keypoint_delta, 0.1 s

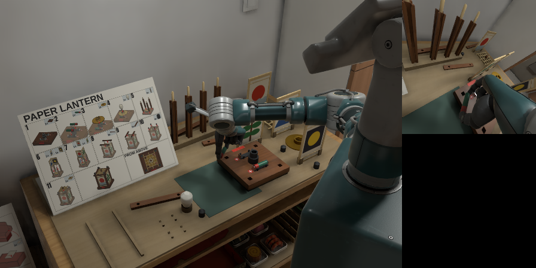R 72 781 1011, -9 100 -2, 45 6 89, 29, tips 15 17 124, 15 76 125, 6 45 62, -11 42 56, -22 42 51. Base. Camera 881, 0 58 82, 100 0 0

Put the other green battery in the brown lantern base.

R541499516493500528497499490t501517497i502482497m500500500r500500500l501499500
